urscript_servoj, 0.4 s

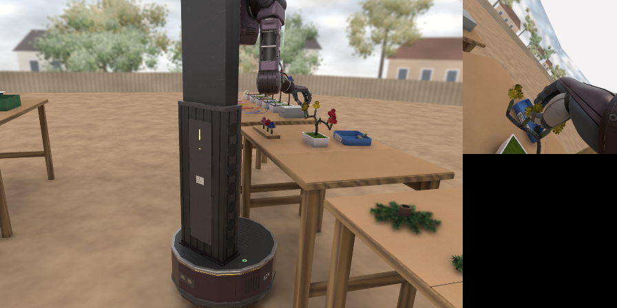R joints -23 15 -22 121 -54 -60 61, 362 -186 900, 37 -30 -88, 83 -31 46, 15, tips 13 27 104, 18 54 106, 3 55 105, -10 49 102, -23 50 91. Torso joints 802. Base. Camera -1098 -933 1119, 74 61 -29, 64 -77 2
servoj([-0.4018, 0.2589, -0.3888, 2.1040, -0.9403, -1.0498, 1.0631])
rq_move(207)
set_thumb([0.013, 0.027, 0.104])
set_index([0.018, 0.054, 0.106])
set_middle([0.003, 0.055, 0.105])
set_ring([-0.010, 0.049, 0.102])
set_little([-0.023, 0.050, 0.091])
set_torso([0.802])
set_base([0.000, 0.000, 0.0000])

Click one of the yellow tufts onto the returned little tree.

servoj([-0.3938, 0.2630, -0.3811, 2.1087, -0.8940, -1.0747, 1.0269])
rq_move(251)
set_thumb([0.013, 0.028, 0.103])
set_index([0.018, 0.054, 0.105])
set_middle([0.003, 0.055, 0.104])
set_base([0.000, 0.000, 0.0001])
